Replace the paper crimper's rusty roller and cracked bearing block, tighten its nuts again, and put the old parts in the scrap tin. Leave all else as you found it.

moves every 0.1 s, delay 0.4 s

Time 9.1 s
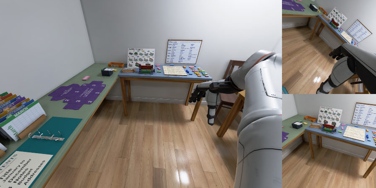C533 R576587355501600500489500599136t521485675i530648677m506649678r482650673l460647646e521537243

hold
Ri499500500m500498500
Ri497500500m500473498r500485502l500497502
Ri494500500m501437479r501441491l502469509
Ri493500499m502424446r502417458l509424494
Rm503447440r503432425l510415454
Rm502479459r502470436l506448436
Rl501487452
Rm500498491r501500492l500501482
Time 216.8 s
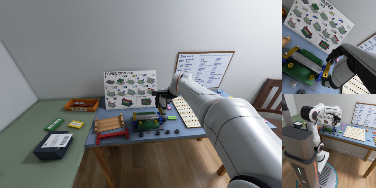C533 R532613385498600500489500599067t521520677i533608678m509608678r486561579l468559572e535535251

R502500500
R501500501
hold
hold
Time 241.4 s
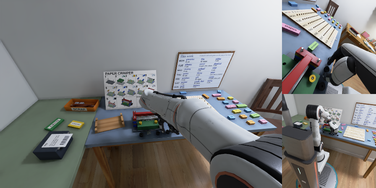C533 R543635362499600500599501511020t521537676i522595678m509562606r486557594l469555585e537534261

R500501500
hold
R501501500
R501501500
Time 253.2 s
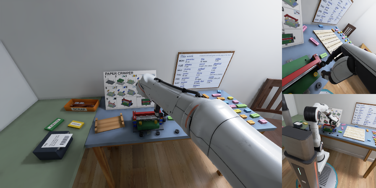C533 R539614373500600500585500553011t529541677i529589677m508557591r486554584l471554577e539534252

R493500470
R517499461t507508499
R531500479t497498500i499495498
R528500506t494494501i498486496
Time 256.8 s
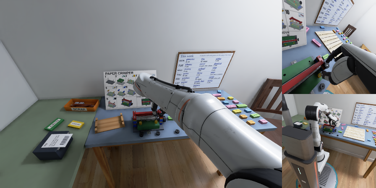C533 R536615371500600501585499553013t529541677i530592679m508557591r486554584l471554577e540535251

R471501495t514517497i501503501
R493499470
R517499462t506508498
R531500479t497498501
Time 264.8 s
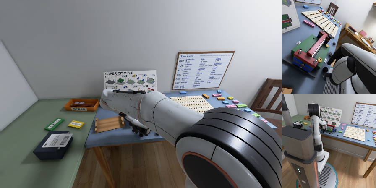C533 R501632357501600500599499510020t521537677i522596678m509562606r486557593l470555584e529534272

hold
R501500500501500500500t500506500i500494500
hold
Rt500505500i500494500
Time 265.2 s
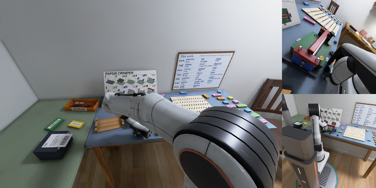C533 R501636356500600499599500510020t521537677i522596678m509562606r486557593l470555584e529535273

Rt500505500i500494500
Rt500505500i500494500
Rt500505500i501494500
Rt500504498i501495498m500500499
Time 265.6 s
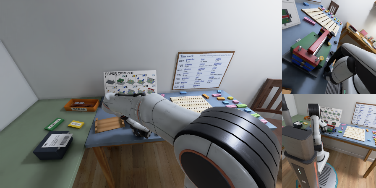C533 R501636357500600500599500510013t521543677i522591678m509562606r486557593l470555584e529535273

Rt500508497i501491497m500500496r500501496l500501497
Rt501513496i502487496m500499495r500500496l501500496
Ri502488496m500500495r500500496l501501496
Ri502488496m500500495r500500496l501501496
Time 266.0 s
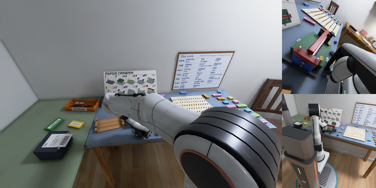C533 R501636357500600500599500510008t522545677i522588679m509562606r486557593l470555584e529535273

Rm500500495r500501496
R501498499m500500496r500501496l500501497
R501490499m500500496r500501496l500501497
R500480500m500500496r500501496l500501497
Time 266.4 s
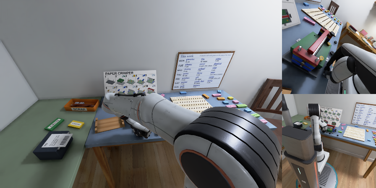C533 R501636357500600500599500510007t522546677i522586678m509562600r486557589l470556580e529535273

R500469500500499500500m500500496r500501496l500501497
R501462500500497500500m500500496l500501497
R501455500500492500500m500501497r499502498
R499452503500487500500
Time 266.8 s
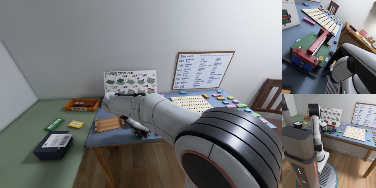C533 R502633356500600500599500510007t522546677i522586678m509562595r486558584l469558576e530534271

R494461517500485500500
R488476533500485500500m500501499r500502499
R484489544500485500500
R483496546500486500500
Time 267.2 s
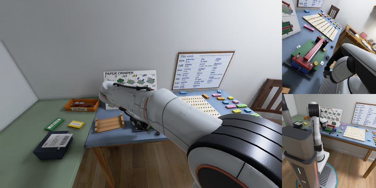C533 R501615357500600500598500519008t522546677i522586678m510563590r486560580l469559573e535534265

R485500540501488500500
R487500533502490500500
R491500525502493501500
R494500518502496501500
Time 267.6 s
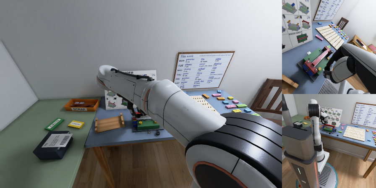C533 R495606371500600499592501540008t522546677i522586678m510564589r486561579l469559572e529535273

R498500509
R500500502
R501500500
hold
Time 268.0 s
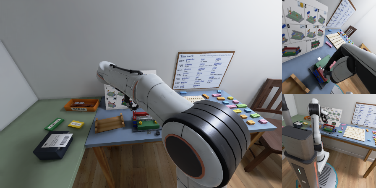C533 R490606385500600499586500552008t522546677i522586678m510564589r486561579l469559572e524536280

hold
hold
hold
R501500499
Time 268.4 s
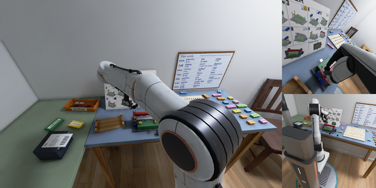C533 R490606386500600501585500552008t522546677i522586678m510564589r486561579l469559572e524536280

R501503500499499500500
R500504500
R500505500499500501500
R501505499
R502505499500500500500
R501504499
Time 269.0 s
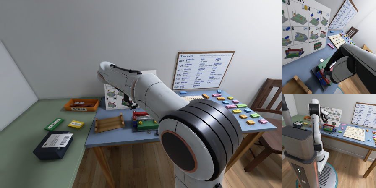C533 R489607386500600500585500553008t522546677i522586678m510564589r486561579l469559572e524536281

R500504499
R501504499
R501504499
R501503500
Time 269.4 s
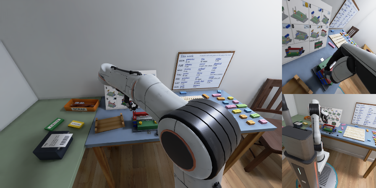C533 R489610386500600499585501553008t522546677i522586678m510564589r486561579l469559572e524536281

R501504500
R501504499
R501504499
R501504499
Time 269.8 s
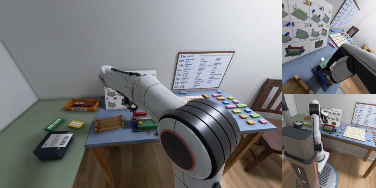C533 R489612386500600499585501553008t522546677i522586678m510564589r486561579l469559572e524536281

R501504499
R501499499
hold
hold
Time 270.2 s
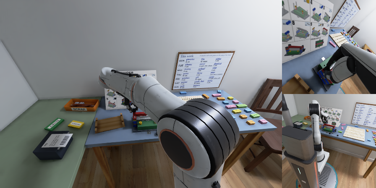C533 R489614386500600499585501553008t522546677i522586678m510564589r486561579l469559572e524537281

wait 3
Rt505495500i499503500m499497499r499498500l501499502
Rt505493500
Rt505493500
Rt504496500i500503500m499498500r500498500l501499501
Rt503500500i501502500
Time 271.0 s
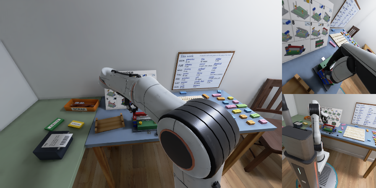C533 R489614386500600499585501553008t522546677i522586678m510564589r486561579l469559572e524537281

Rm499499501r500498500
Rt500502501i502501500m500499501r500498501l502499501
Rm500499501
Rm500499501r500498501
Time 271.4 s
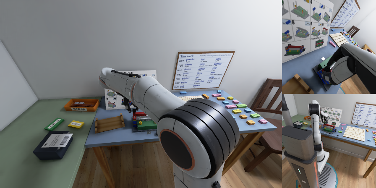C533 R489614386500600499585501553015t529539677i522591678m508560588r485558581l469557574e524537281

Ri502500500m500499501l502499501
Rm500499501r500498501
Rm500499501l502499501
Ri502500500l502499501
Rr500499500l502499501
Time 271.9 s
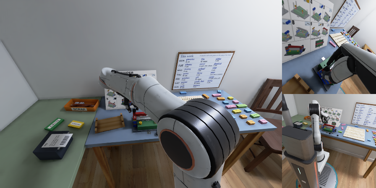C533 R489614386500600499585501553013t529540677i525591678m508558590r486555583l470556575e524537281

hold
Ri502500500
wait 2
R517500490i501500500l501500501
R528500487
R511498508501500500500t499501499
R486499530t499506498
R471500520t506511496
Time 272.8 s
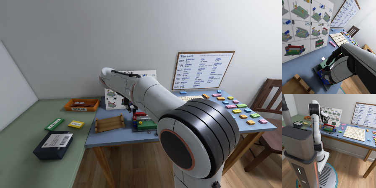C533 R490614386500600499585501553013t529540677i529591678m508558591r486554584l471554576e526536279

R472500495t514521494
R494499469t506508498
R518498461t500497502
R531499478t496492503i499495499
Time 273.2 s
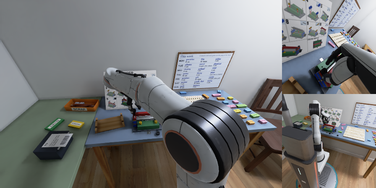C533 R489614390500600499585500553013t527540676i530591678m508558591r486554584l471554577e522537284

R529499506t496493502i498487497
R508500530t498496501i499490498
R484500538i500497500
R471500521t507504500i501504501
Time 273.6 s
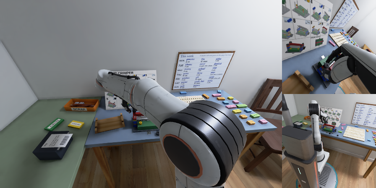C533 R491614379500600501585500553009t532546675i530594678m508558591r486554584l471554577e528535274

R473501494t513516498i500506501
R493499469t505507499
R518498461t499500500i500502501
R532499478t495496501i499495499
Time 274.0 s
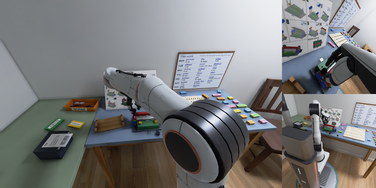C533 R491614390500600499585501553015t526535678i529586677m508558591r486554584l471554577e522538284

R529499507i499488497
R507501530t498498500i499492497
R483501537i500498499
R471500520t507505498i500504501
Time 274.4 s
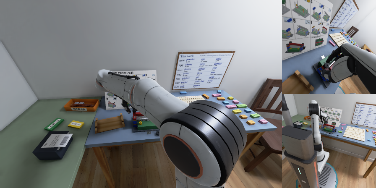C533 R491614379500600501585500553011t531543677i530594679m508558591r486554584l471554577e528535274

R473500494t515516497i501505502
R494499469t506506499
R518498462t499500501i500502501
R532499479t495496501i498495499
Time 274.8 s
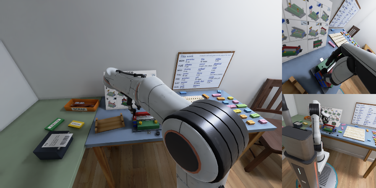C533 R491614390500600499585501553015t526536678i529587676m508558591r486554584l471554577e522538284

R530499505t496496501i498487497
R508500529i498491497
R483500537t499499500i500498499
R470500521t507505499i501504501
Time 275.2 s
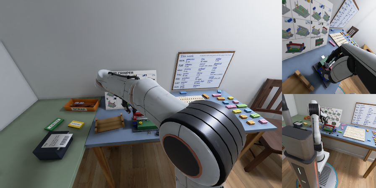C533 R491614379500600500585500553011t532543677i530594679m508558591r486554584l471554577e528535275

R473501494t513516497i501506502
R494499468t505507499
R518498461t499500500
R532499478t495496501i499495499
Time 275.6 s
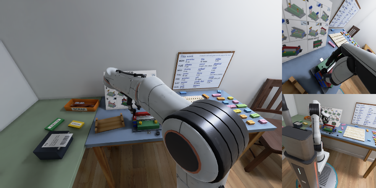C533 R491614390500600499585501553015t526536678i529586676m508558591r486554584l471554577e522538284

R530499506t496496501i499487497
R508500530i499491497
R484501537t499498500i500498499
R471500520t508505499i500504501
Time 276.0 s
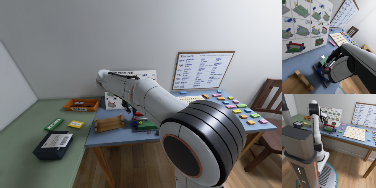C533 R491614379500600500585500553011t531544676i530594679m508558591r486554584l471554577e528535275

R472501494t515517497i501506502
R493499469t506507498
R518498461t499500500
R533499478t495495501
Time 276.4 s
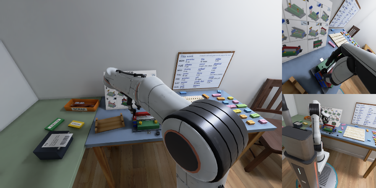C533 R491614390500600499585501553016t526535678i529586676m508558591r486554584l471554577e522538284

R529499506t495496502i497487497
R508500530t498498501
R484500537t499499500i500498499
R471500519t508506499i501504501
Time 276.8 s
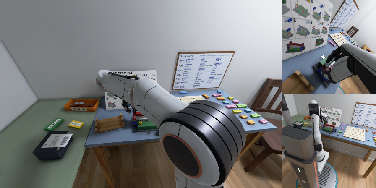C533 R491614379500600500585500553011t532544676i531594679m508558591r486554584l471554577e528535275

R473501495t515517496i501505501
R494499483t505507498
R518498485t499499500
R519499491t495495502
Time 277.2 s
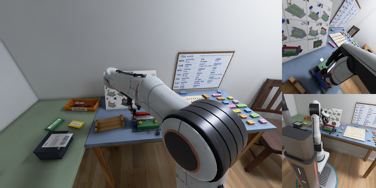C533 R491614390500600499585501553016t526535678i529587677m508558591r486554584l471554577e522538284

Rt496496501i500501500
Rt496497501
Rt498499500
R503499499t500499500
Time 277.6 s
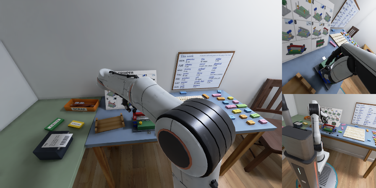C533 R490614385500600500585500553009t532544676i530591678m508558591r486554584l471554577e525536279

R514499494t501500500
R522499493
R507500512t500502500
R484500531t500505499
